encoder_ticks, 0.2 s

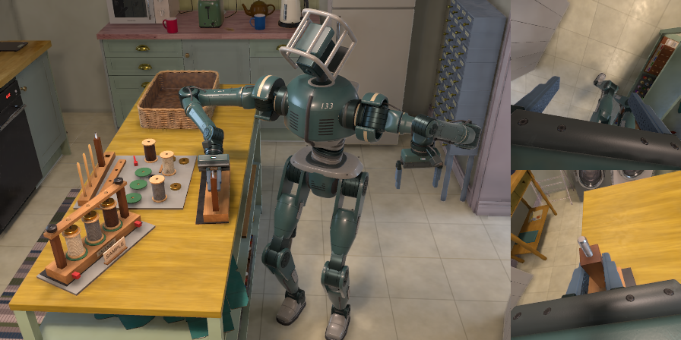R joints 79 75 -88 129 -131 38 42, 486 -211 137, 71 40 -58, 50 -87 0, 21. L joints 119 97 -91 120 -79 115 -125, 289 441 219, 0 1 -100, 48 -87 -1, 110. Torso joints 409. Base. Camera 1825 693 1179, -75 -41 -52, -47 88 -3
2947,2905,1046,3512,563,2476,2522,21,3401,3147,1007,3412,1147,3359,621,110,409,0,0,2048

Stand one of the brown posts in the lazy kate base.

2938,2905,1044,3511,552,2470,2525,12,3401,3147,1007,3412,1147,3359,621,110,409,0,0,2048
